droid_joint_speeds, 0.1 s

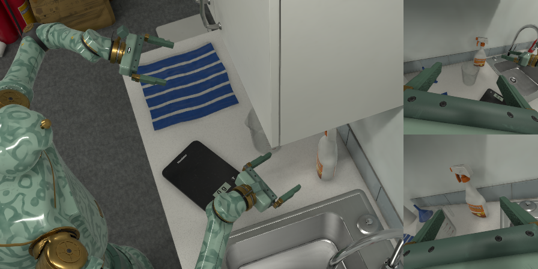R joints 57 46 -61 102 19 -46 -98, 647 -203 230, 94 23 -24, 21 -97 -13, 110. L joints 67 64 -44 133 72 -62 -132, 492 181 387, 80 -51 -32, -57 -81 -14, 110. Torso joints 418. Camera 273 -858 1671, 14 51 -85, 90 -42 -11

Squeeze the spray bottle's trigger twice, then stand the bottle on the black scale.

[0.11, -0.40, -0.07, -0.47, -0.05, -0.10, -0.03, 0.00, 0.00, 0.00, 0.00, 0.00, 0.00, 0.00, 0.00, 0.00, 0.000]
